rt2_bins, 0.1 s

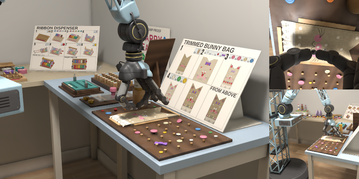R 596 -106 42, 4 -2 -100, 99 -11 4, 6, tips 0 -17 158, 30 114 166, 0 13 160, -30 115 165. Base. Camera -202 -1001 426, 64 72 -26, 75 -66 0

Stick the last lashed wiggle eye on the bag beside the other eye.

0 137 128 124 128 128 148 248 128 128 128 128 128 128 128 128 128 128 128 128 128 128 128
